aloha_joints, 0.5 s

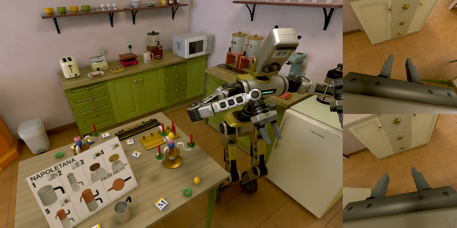R joints 84 60 -56 127 -110 86 48, 463 -198 342, 68 18 -71, 25 -97 0, 56. L joints 77 56 -48 127 -112 91 48, 464 195 339, 68 -17 -72, -24 -97 0, 30. Torso joints 418. Base. Camera 1014 -752 914, -82 15 -55, 20 98 -3
[1.349, 0.985, -0.842, 2.218, -1.957, 1.587, 0.832, 0.28, 1.459, 1.047, -0.969, 2.223, -1.912, 1.502, 0.846, 0.51, 0.418, 0.000, 0.000, 0.000]

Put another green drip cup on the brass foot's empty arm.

[1.350, 0.986, -0.841, 2.220, -1.956, 1.588, 0.833, 0.28, 1.459, 1.050, -0.968, 2.224, -1.911, 1.502, 0.846, 0.51, 0.418, 0.094, -0.006, -0.130]
